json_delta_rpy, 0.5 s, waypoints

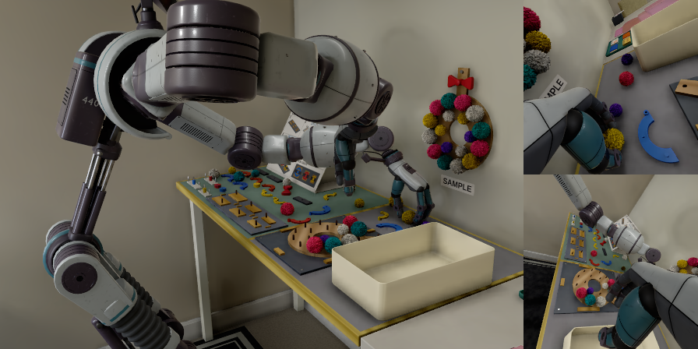R 439 -381 260, 0 0 -100, 50 86 0, 49, tips 21 23 153, 33 93 154, 9 93 154. L 826 -179 29, 0 1 -100, -39 92 1, 34, tips 21 -30 153, 34 -85 155, 9 -85 154. Base. Camera -213 -1273 620, 42 86 -29, 89 -45 -5

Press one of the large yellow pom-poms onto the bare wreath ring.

{"right": {"position": {"x": 0.5, "y": 0.1, "z": -0.2}, "grip": 0.41, "thumb": {"thumb_x": 0.5, "thumb_y": 0.4, "thumb_z": 0.0}, "index": {"index_x": 0.0, "index_y": -0.7, "index_z": 0.0}, "middle": {"middle_x": 0.0, "middle_y": -0.8, "middle_z": 0.0}}, "left": {"position": {"x": -1.0, "y": 0.6, "z": 9.2}, "grip": 0.10, "thumb": {"thumb_x": 1.9, "thumb_y": -23.2, "thumb_z": -6.9}, "index": {"index_x": -1.2, "index_y": 10.6, "index_z": -3.5}, "middle": {"middle_x": -0.6, "middle_y": 10.9, "middle_z": -3.8}}, "base": {"forward": -0.1, "left": -0.1, "turn_left": 0.0}}
